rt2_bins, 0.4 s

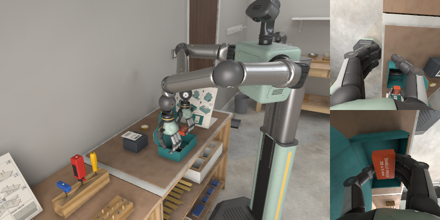R 416 -186 945, 8 9 -99, -70 72 1, 39, tips 0 -29 145, 23 27 147, 0 27 147, -23 27 147. L 582 115 1034, 0 1 -100, 69 -72 -1, 28, tips 0 24 145, 23 -22 147, 0 -22 147, -23 -22 147. Base. Camera 791 1058 1654, -19 -90 -40, -98 22 -3

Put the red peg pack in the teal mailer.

0 132 125 93 128 128 128 207 128 128 128 128 128 128 128 128 128 128 128 128 128 128 128 128 128 128 197 128 128 128 128 128 128 128 128 128 128 128 128 128 128 128
